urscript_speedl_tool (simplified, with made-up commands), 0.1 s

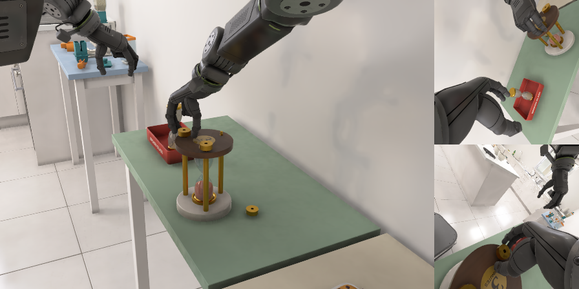R -62 359 834, 2 100 -1, -78 2 62, 35, tips 12 16 104, 20 63 105, 5 63 105, -9 34 55, -18 33 49. L -238 288 1030, -3 95 31, -100 0 -9, 50, tips 13 -7 105, 20 -71 106, 5 -70 105, -8 -34 56, -18 -32 50. Base. Camera 533, 0 42 91, 100 -1 0

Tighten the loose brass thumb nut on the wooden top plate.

right: speedl(in_tool([0.001, -0.005, -0.003, 0.00, -0.02, -1.90]), a=5)
right: rq_move(145)
right: set_thumb([0.000, 0.000, 0.000])
right: set_index([0.000, 0.000, 0.000])
right: set_middle([0.000, 0.000, 0.000])
right: set_ring([0.000, 0.000, 0.000])
right: set_little([0.000, 0.000, 0.000])
left: speedl(in_tool([0.000, 0.000, 0.000, 0.00, 0.00, 0.00]), a=5)
left: rq_move(95)
left: set_thumb([0.000, 0.000, 0.000])
left: set_index([0.000, 0.000, 0.000])
left: set_middle([0.000, 0.000, 0.000])
left: set_ring([0.000, 0.000, 0.000])
left: set_little([0.000, 0.000, 0.000])
set_base([0.000, 0.000, 0.00])
